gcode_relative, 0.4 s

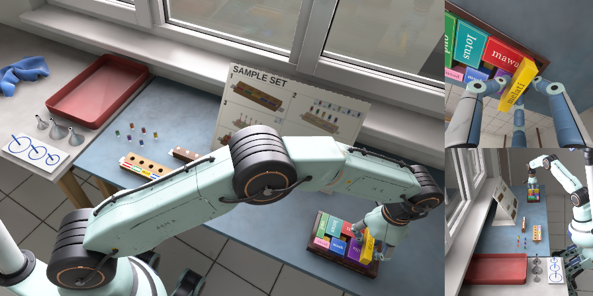R 308 -562 59, -5 -5 -100, -3 -100 5, 24, tips 0 -23 147, 14 10 147, -17 11 146. Base. Camera -130 -317 830, 57 24 -78, 41 -91 2

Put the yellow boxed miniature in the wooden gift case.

G91 G1 X0.0 Y0.0 Z0.0 A0.0 B0.0 C0.0 S40.9
M100 (thumb) 0.0 -4.1 -0.9
M100 (index) 8.5 4.4 0.0
M100 (middle) -5.8 2.5 0.0
